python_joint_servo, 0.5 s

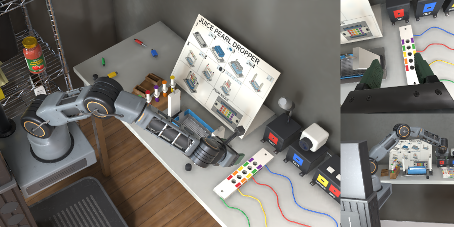R joints 53 46 72 55 51 87, 535 -425 158, 71 12 -69, 15 -99 -1, 67. Torso joints 517. Base. Camera -121 -1059 1471, 34 52 -78, 84 -55 0
arm.servo_j([0.919, 0.796, 1.264, 0.957, 0.897, 1.521])
arm.gripper.move(0.067)
torso.move(0.517)
base.move(0.000, 0.000, 0.000)

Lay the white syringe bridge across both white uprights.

arm.servo_j([0.897, 1.126, 0.933, 0.975, 0.880, 1.525])
